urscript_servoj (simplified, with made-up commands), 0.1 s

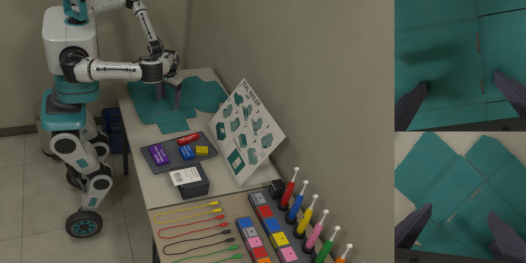R joints 100 26 -112 97 97 -69 27, 457 -92 877, 2 3 -100, -66 75 1, 100. L joints 100 24 -124 102 85 -58 85, 457 111 816, 14 1 -99, -10 99 0, 120. Torso joints 359. Base. Camera 138 -1569 1997, 24 72 -65, 97 -24 9
right: servoj([1.7516, 0.4455, -1.9603, 1.6974, 1.7016, -1.2128, 0.4725])
right: rq_move(55)
left: servoj([1.7502, 0.4145, -2.1659, 1.7866, 1.4786, -1.0128, 1.4896])
left: rq_move(17)
set_torso([0.359])
set_base([0.000, 0.000, 0.0000])

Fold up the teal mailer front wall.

right: servoj([1.7648, 0.4271, -1.9725, 1.7514, 1.6922, -1.2027, 0.3845])
left: servoj([1.7153, 0.3976, -2.1832, 1.7578, 1.4515, -0.9877, 1.5058])
left: rq_move(16)
set_torso([0.356])
set_base([0.000, 0.000, -0.0003])
